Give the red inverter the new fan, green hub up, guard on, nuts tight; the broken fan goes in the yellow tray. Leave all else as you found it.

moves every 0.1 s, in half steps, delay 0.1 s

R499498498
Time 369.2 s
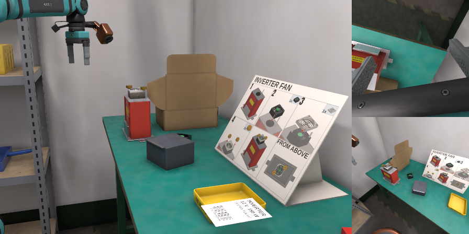C514 R400531595500600500428500569110

R507498496500504500500
R520500490500512500500
R539504484500524500500
R556506478500534500500
R571508474500542500500
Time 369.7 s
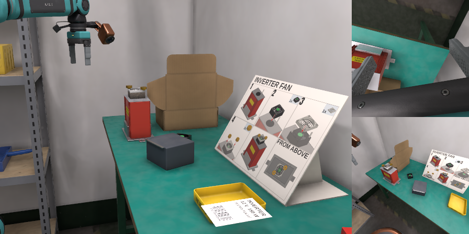C514 R402531594500600500431500572110

R579510471500548500500
R583512470500550500500
R585514469500552500500
R585514471499552498500
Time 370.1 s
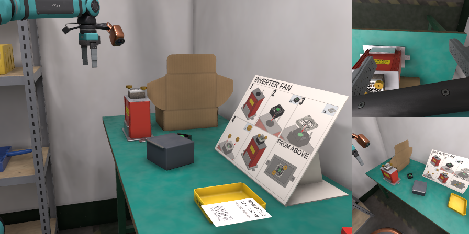C514 R414533590499600500450500587110

R588514473499552498500
R587514475499552498500
R587516477499552498500
R588518479499552498500
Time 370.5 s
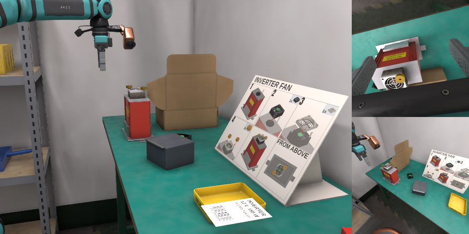C514 R427536586500600500476500597110

R588518479499552498500
R584518482500550500500
R579518486500546500500
R568516489500540500500
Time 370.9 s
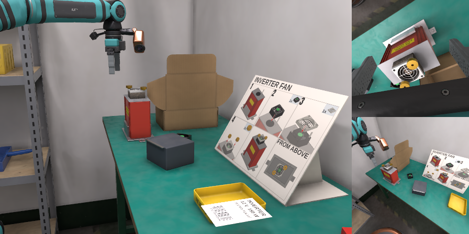C514 R440539583500600500504500600110

R554512492499532498500
R536508493499522498500
hold
hold
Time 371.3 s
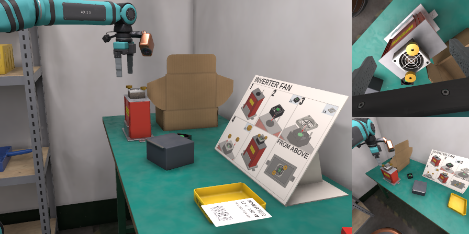C514 R450541582500600500523500597110

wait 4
R497496499
R497496497
hold
hold
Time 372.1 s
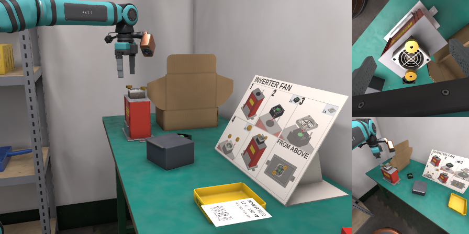C514 R451542582500600500525500597110

hold
R499498498500502500491
R499500498500518500500
R501506497500536500476
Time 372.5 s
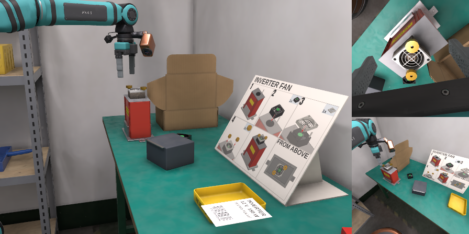C514 R451542582500600500526500597101

R502512499500564500500
R504518499500586500481
R504522499500604500500
R505524496500616500481
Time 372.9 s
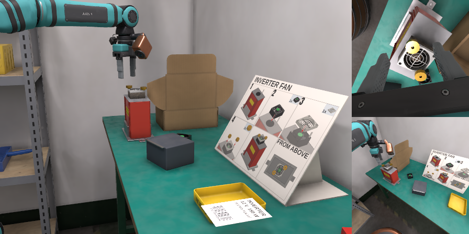C514 R451544582500600500556500583065

R505526496500622500500
R505526496500624500493
R503526497500624500500
R503526497500622500500
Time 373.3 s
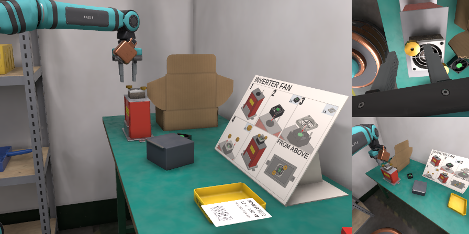C514 R452548582500600500594500533039

R501524497500616500500
R499522498500606500497
R499518498500586500500
R497512499500564500500
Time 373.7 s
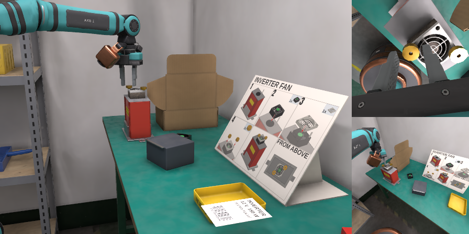C514 R453552581500600500596500472036

R499506498500540500500
hold
hold
hold
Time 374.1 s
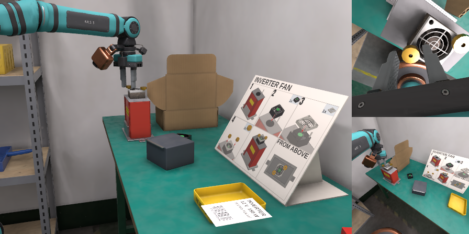C514 R453554581500600500587500451036

hold
hold
R498498501500500500476
hold
hold
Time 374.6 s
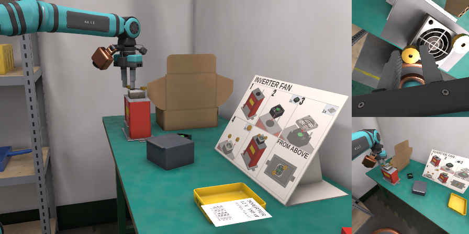C514 R453554581500600500587500451025

hold
R497498499502476499500
R497498499502436499500
R497498499500394500500
R497498499500368500500
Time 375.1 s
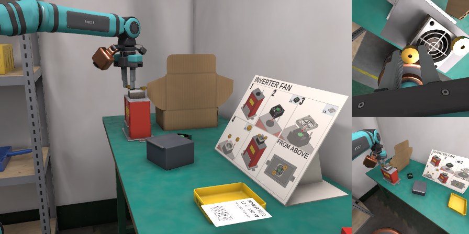C514 R453554581500600500592500460024

R498498501500356500500
R498498501500354500500
R496498499500352500500
R496498499500352500500
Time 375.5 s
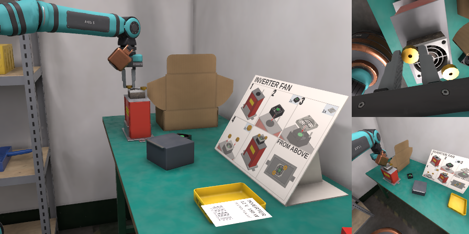C514 R453554581500600500596500530024

R496498499500352500500
R496498499500352500500
R496498499500352500500
R496498499500352500500
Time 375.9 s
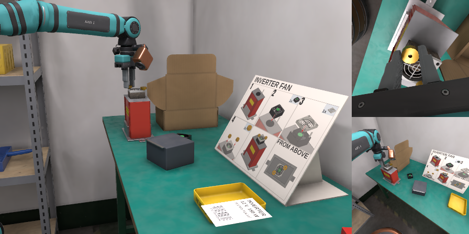C514 R453554581500600500547500588024

R496498499500352500500
R495498497500352500500
R495498497500352500500
R495498497500352500500
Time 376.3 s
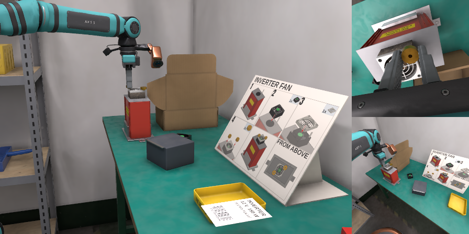C514 R453554582500600500471500596024

R495498497500352500500
R495498497500352500500
R495498497500352500500
R495498497500352500500
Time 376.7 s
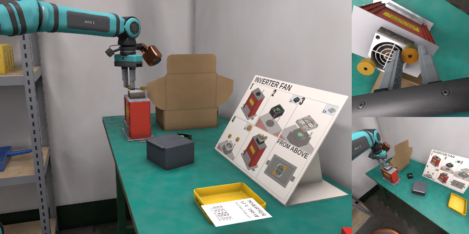C514 R453553582500600500412500547024

R497498497500352500500
R497498497500350500500
R497498497500350500500
R497498497500352500500
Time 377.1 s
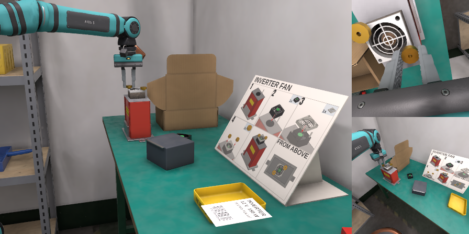C514 R453553582500600500404500471024

R497498497500352500500
R497498497500352500500
R497498497500352500500
R497498497500352500500
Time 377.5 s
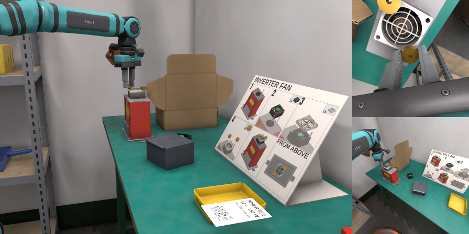C514 R453553582500600500453500412024

R499498498500352500500
R499498498500352500500
R499498498500374500500
R497498499500418500500
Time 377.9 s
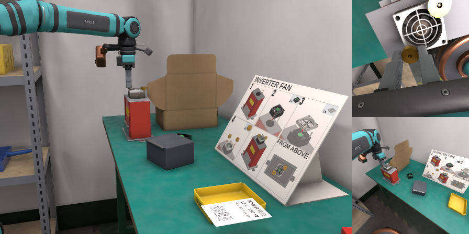C514 R453553582500600500529500404024

hold
hold
hold
R497500499500498500500
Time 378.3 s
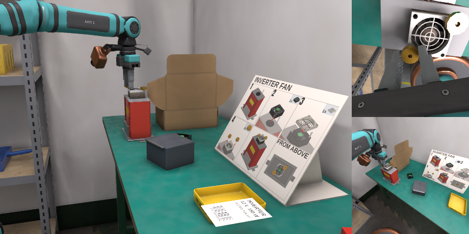C514 R453553581500600500560500420024

hold
hold
hold
R497500499500546500510
R497500499500592500500
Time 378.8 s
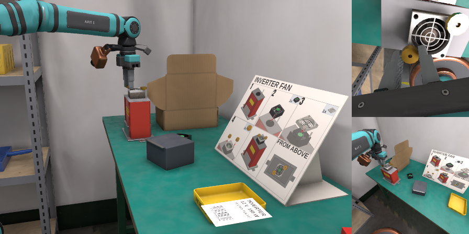C514 R453553581500600500561500421024

R497498499500632500500
R499496498500646500500
R499496498500652500500
R499498498500654500500
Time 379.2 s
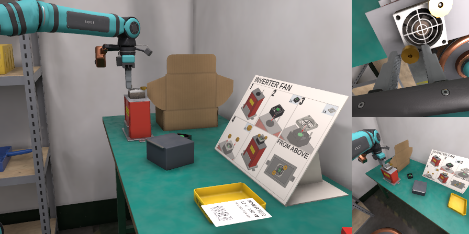C514 R453554582500600500510500401034

R499498498500654500500
R499498498500654500500
R499498498501654497500
R499496498499654498500
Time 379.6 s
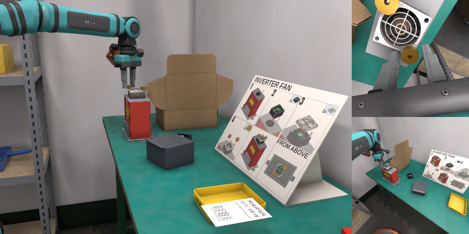C514 R453554582499600500434499425034

R497496499499654498500
R497496499500654500500
R497498499500654500500
R499498498499654498500
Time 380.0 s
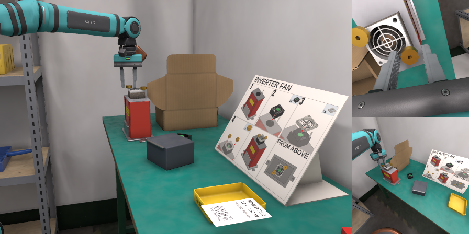C514 R453554582499600500400499497034

R499498498499654498500
R499498498499654498500
R497498499499654498500
R497498499500654500500
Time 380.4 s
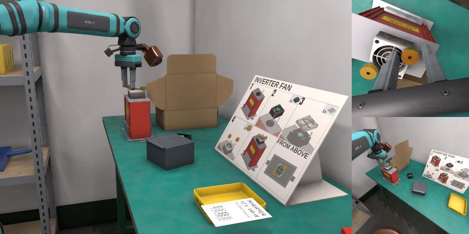C514 R453554582500600500430500571034

R497498499500652500500
R499498498500652500500
R499498498500654500500
R499498498498654501500
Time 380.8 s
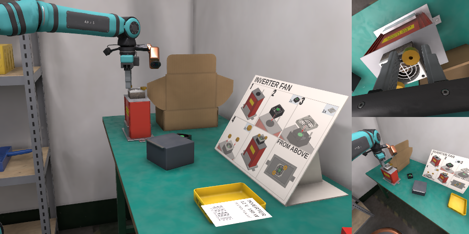C514 R453554582500600501504499600034

R500498500498654501500
R500498500498654501500
R500498500500654500500
R497498499500654500500
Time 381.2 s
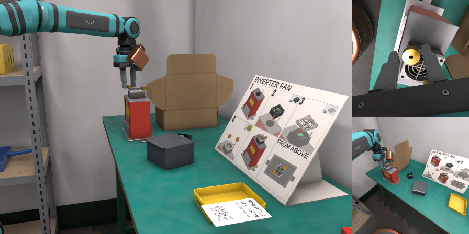C514 R453554582500600500576500565034

R497496499500654500500
R497498499500646500500
R499498498501608502500
R499498498501564502500
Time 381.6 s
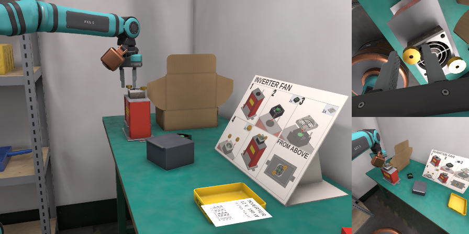C514 R453554582501600500599500489034

hold
hold
hold
hold
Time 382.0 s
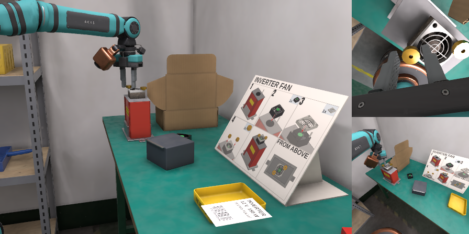C514 R453554582500600500592500462034

R499498498500500500485
hold
hold
hold
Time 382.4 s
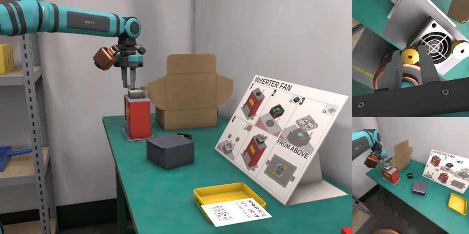C514 R453554582500600500592500461024

R497498499500492500500
R497498499500454500495
R497498499500408500500
R497496499500372500500
R497496499500354500500
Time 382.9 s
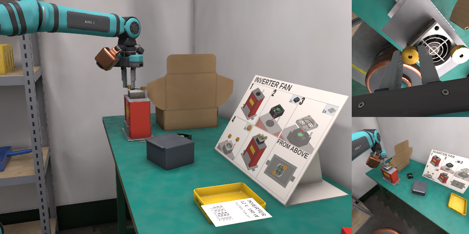C514 R453554582500600500598500478024

R497496499500348500500
R497496499500346500500
R497496499502346499500
R497496499502346499500
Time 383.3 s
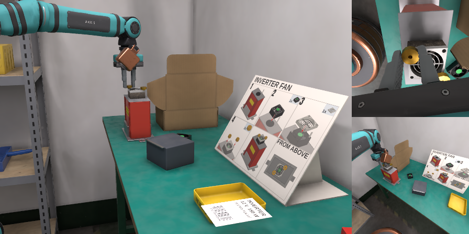C514 R453554582499600500584501554023

R497496499502344499500
R497496499502344499500
R497496499502344499500
R497496499502344499500
